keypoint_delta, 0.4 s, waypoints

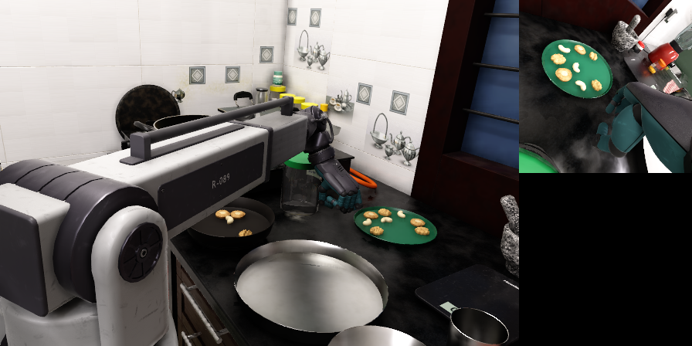R 210 438 911, -8 99 6, 86 10 -51, 7, tips 18 29 104, 18 65 105, 6 36 87, -9 31 78, -19 33 71. Base. Camera 1319, 2 35 94, 100 -5 0

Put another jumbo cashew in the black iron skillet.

R595523532482496504490500501t500499500i500501500m500500500r500500500l501500500 B500500500
